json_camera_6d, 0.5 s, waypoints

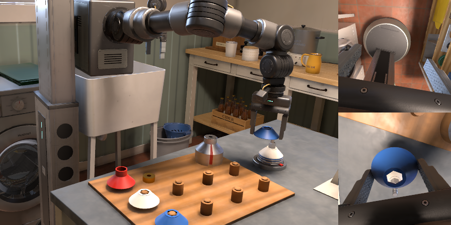R 301 62 1190, -6 95 30, -92 -17 35, 77. L -62 -257 1688, -6 95 31, 53 29 -80, 110. Base. Camera 536, 6 -95 -30
{"right": {"position": [0.301, 0.062, 1.190], "rotation": [-0.382, 0.251, -0.890, -0.922, -0.168, 0.348], "gripper": 0.077}, "left": {"position": [-0.062, -0.257, 1.688], "rotation": [0.847, -0.116, 0.519, 0.529, 0.288, -0.798], "gripper": 0.110}, "base": [0.000, 0.000, 0.000]}

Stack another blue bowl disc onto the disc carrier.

{"right": {"position": [0.341, 0.049, 1.247], "rotation": [-0.364, 0.263, -0.894, -0.930, -0.161, 0.331], "gripper": 0.071}, "left": {"position": [-0.063, -0.257, 1.689], "rotation": [0.847, -0.115, 0.519, 0.529, 0.287, -0.799], "gripper": 0.110}, "base": [0.000, 0.000, 0.000]}
